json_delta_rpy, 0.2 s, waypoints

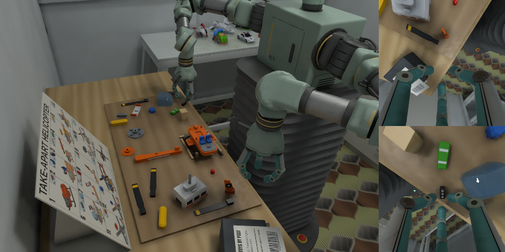R 333 -291 50, 0 0 -100, 17 -99 0, 25, tips 0 -21 147, 18 10 147, -17 10 146. L 364 314 158, 1 0 -100, -56 -83 0, 38, tips 0 27 147, 23 -14 147, -23 -13 147. Base. Camera 734 745 686, -31 -75 -58, -93 37 2

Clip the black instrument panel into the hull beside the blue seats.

{"right": {"position": {"x": 1.1, "y": -0.9, "z": -14.1}, "rotation": {"roll": 0.0, "pitch": 0.1, "yaw": 1.0}, "thumb": {"thumb_x": 0.0, "thumb_y": -0.1, "thumb_z": 0.0}, "index": {"index_x": -0.6, "index_y": -0.2, "index_z": 0.2}, "middle": {"middle_x": -0.1, "middle_y": 0.0, "middle_z": 0.0}}, "left": {"position": {"x": 0.1, "y": 0.0, "z": -0.1}, "thumb": {"thumb_x": 0.0, "thumb_y": 0.5, "thumb_z": 0.3}, "index": {"index_x": -0.4, "index_y": -0.2, "index_z": 0.1}, "middle": {"middle_x": 0.4, "middle_y": -0.1, "middle_z": 0.1}}, "base": {"forward": 0.1, "left": 0.1, "turn_left": 0.0}}
